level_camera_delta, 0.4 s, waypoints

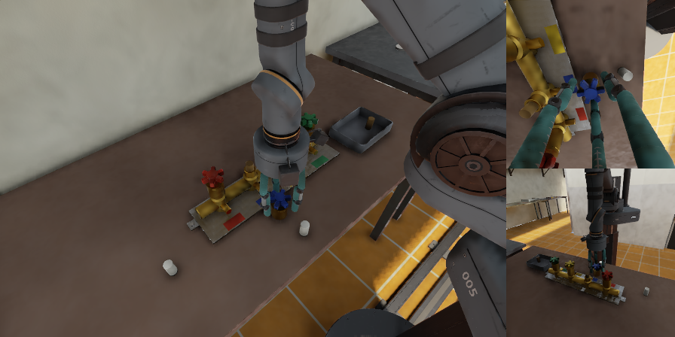R 33 503 353, 0 100 0, 93 0 -37, 58. Base. Camera 552, -4 74 67, 100 6 0

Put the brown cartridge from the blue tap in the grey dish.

R479437528501500500500 B500500500
